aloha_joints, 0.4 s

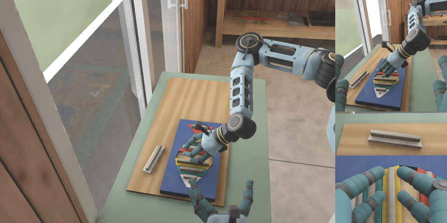R joints 91 48 -113 123 -149 79 16, 521 -198 90, 69 -21 -70, -29 -96 0, 14, tips 19 -15 131, 19 15 131, -19 16 131, -19 -16 131. L joints 33 17 -3 92 -74 93 -152, 488 84 276, -9 -99 -7, -99 9 -8, 112, tips 19 66 131, 19 -66 131, -19 -66 131, -19 66 131. Torso joints 686. Base. Camera 612 470 866, -3 -76 -65, -100 8 -5
[0.570, 0.293, -0.056, 1.600, -1.291, 1.619, -2.645, 1.00, 0.019, 0.066, 0.131, 0.019, -0.066, 0.131, -0.019, -0.066, 0.131, -0.019, 0.066, 0.131, 1.590, 0.843, -1.969, 2.145, -2.596, 1.385, 0.284, 0.13, 0.019, -0.015, 0.131, 0.019, 0.015, 0.131, -0.019, 0.016, 0.131, -0.019, -0.016, 0.131, 0.686, 0.000, 0.000, 0.000]

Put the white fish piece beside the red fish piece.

[0.570, 0.294, -0.056, 1.600, -1.291, 1.619, -2.644, 1.00, 0.019, 0.066, 0.131, 0.019, -0.066, 0.131, -0.019, -0.066, 0.131, -0.019, 0.066, 0.131, 1.595, 0.851, -1.968, 2.147, -2.594, 1.373, 0.268, 0.15, 0.019, -0.020, 0.131, 0.019, 0.019, 0.131, -0.019, 0.020, 0.131, -0.019, -0.020, 0.131, 0.686, 0.000, 0.000, 0.000]
